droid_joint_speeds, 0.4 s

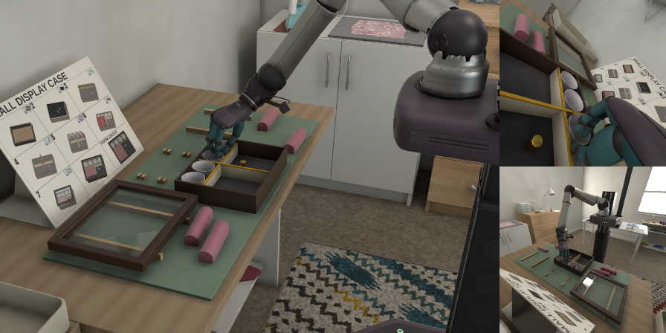R joints 40 75 25 84 -119 -32 28, 606 -52 863, 27 13 -96, 48 84 25, 14, tips 15 32 124, 24 61 125, 6 62 125, -10 40 63, -22 40 55. Torso joints 818. Base. Camera 55 1248 1599, 30 -82 -49, -94 -34 0

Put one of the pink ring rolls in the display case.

[-0.01, -0.09, -0.01, 0.05, 0.01, -0.02, 0.04, 0.86, 0.000, 0.005, 0.000, 0.000, 0.000, 0.000, 0.000, 0.000, 0.000, 0.000, 0.000, 0.004, -0.002, 0.001, 0.005, 0.000, 0.000, 0.000, 0.000]
